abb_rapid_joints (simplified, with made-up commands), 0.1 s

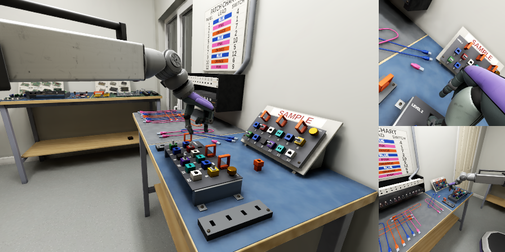R joints -38 89 201 -21 -57 35, 694 455 100, 0 0 -100, 99 16 0, 21, tips 15 19 122, 15 74 123, 6 36 87, -9 32 78, -18 32 70. Torso joints 692. Base. Camera 530 -89 285, 22 93 -29, 97 -23 2
MoveAbsJ [-38.3,89.1,200.7,-20.6,-57.3,35.4], v10, fine, tool0;
g_MoveTo 20.6;
Set_thumb [15.3,19.3,122.1];
Set_index [15.0,73.6,123.3];
Set_middle [6.5,36.2,86.9];
Set_ring [-8.6,31.7,78.3];
Set_little [-17.7,32.0,69.6];
Set_torso [691.6];
Set_base [0.0,0.0,0.0];

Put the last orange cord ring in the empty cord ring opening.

MoveAbsJ [-42.5,88.6,234.4,-22.6,-58.2,40.3], v1500, fine, tool0;
g_MoveTo 19.4;
Set_thumb [15.5,20.2,122.1];
Set_index [15.2,74.0,122.7];
Set_middle [6.4,36.8,86.9];
Set_ring [-8.6,31.6,77.8];
Set_little [-17.5,32.2,69.9];
Set_base [0.2,0.0,0.0];
